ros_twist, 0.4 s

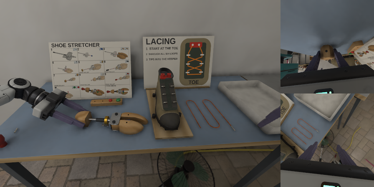R 387 -352 144, 33 -11 -94, -78 -59 -20, 84. L 514 273 25, 0 -82 -57, 100 -1 0, 55. Base. Head 4 36. Camera 157 7 427, 81 6 -58, 8 -100 0

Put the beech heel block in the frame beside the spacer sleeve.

right_twist: {linear: {x: 0.000, y: 0.000, z: 0.000}, angular: {x: 0.00, y: 0.00, z: 0.00}}
right_gripper: {position: 0.084}
left_twist: {linear: {x: -0.002, y: -0.081, z: 0.000}, angular: {x: 0.00, y: 0.00, z: 0.00}}
left_gripper: {position: 0.046}
cmd_vel: {linear: {x: 0.000, y: 0.000}, angular: {z: 0.000}}
head: {pan: 0.00, tilt: 0.00}
